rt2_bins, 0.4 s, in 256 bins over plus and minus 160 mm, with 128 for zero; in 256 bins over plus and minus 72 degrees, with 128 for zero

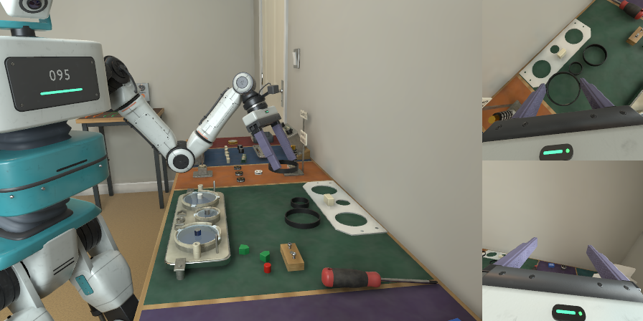R 428 -272 496, 91 41 -7, 42 -90 11, 128. L 510 407 105, 50 -11 -86, -22 -98 0, 89. Base. Camera 737 -504 395, -35 89 -29, 93 36 -3

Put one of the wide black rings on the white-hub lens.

0 128 128 128 128 128 128 0 95 71 128 128 128 95 88 128 128 128
